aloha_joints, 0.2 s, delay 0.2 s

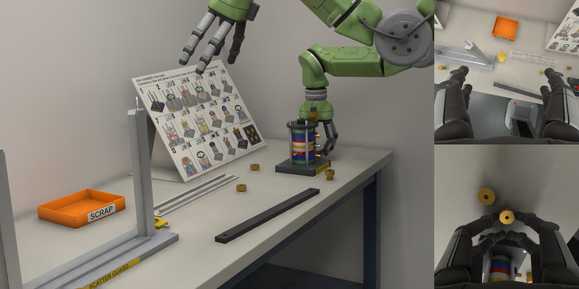R joints 5 3 28 57 146 107 -55, 509 -237 22, 0 0 -100, -96 -26 0, 23, tips 18 -19 147, 18 20 146, -18 8 143, -18 -8 143. L joints 21 -34 79 91 134 137 -150, 469 321 348, 47 8 -88, 17 -98 0, 126, tips 18 74 147, 18 -74 147, -18 -74 147, -18 74 147. Torso joints 847. Base. Camera -246 1350 478, 55 -80 -23, -83 -56 -5
[0.366, -0.602, 1.373, 1.588, 2.336, 2.390, -2.614, 1.00, 0.018, 0.074, 0.147, 0.018, -0.074, 0.147, -0.018, -0.074, 0.147, -0.018, 0.074, 0.147, 0.091, 0.052, 0.487, 1.001, 2.546, 1.869, -0.953, 0.19, 0.018, -0.019, 0.147, 0.018, 0.020, 0.146, -0.018, 0.008, 0.143, -0.018, -0.008, 0.143, 0.847, 0.000, 0.000, 0.000]

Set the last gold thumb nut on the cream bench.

[0.366, -0.603, 1.374, 1.589, 2.335, 2.390, -2.614, 1.00, 0.018, 0.074, 0.147, 0.018, -0.074, 0.147, -0.018, -0.074, 0.147, -0.018, 0.074, 0.147, 0.092, 0.046, 0.496, 1.007, 2.541, 1.880, -0.959, 0.23, 0.018, -0.022, 0.147, 0.018, 0.023, 0.147, -0.018, 0.022, 0.147, -0.018, -0.021, 0.146, 0.848, 0.000, 0.000, 0.000]
